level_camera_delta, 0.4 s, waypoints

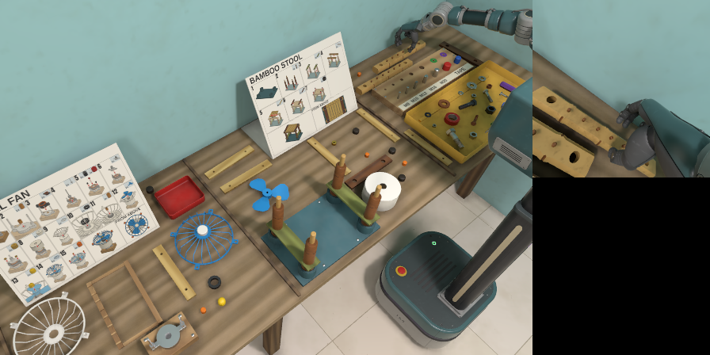R 592 1127 1561, 0 100 0, -62 0 79, 44, tips 15 17 124, 24 76 125, 6 76 125, -10 40 66, -21 39 60. Base. Camera 1181, 0 80 61, 100 0 0

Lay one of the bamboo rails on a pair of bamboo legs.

R500535497500500500501t500500500i500499500m500500500r500500500l501500500
